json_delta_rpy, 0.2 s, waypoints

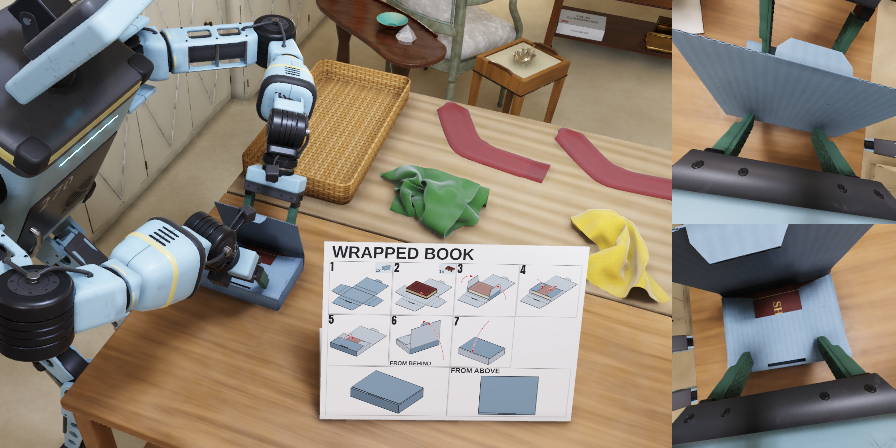R 459 -5 47, -1 48 -88, 100 2 0, 90. L 461 112 67, 0 -48 -88, -100 0 0, 79. Base. Camera 905 -794 991, -23 71 -67, 94 35 4

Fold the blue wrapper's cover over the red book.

{"right": {"position": {"x": -0.5, "y": -0.3, "z": -5.9}, "rotation": {"roll": -0.2, "pitch": 0.0, "yaw": 0.0}}, "left": {"position": {"x": 0.7, "y": -16.7, "z": 6.3}, "rotation": {"roll": 8.9, "pitch": 0.2, "yaw": 0.0}}, "base": {"forward": 0.0, "left": 0.2, "turn_left": 0.0}}
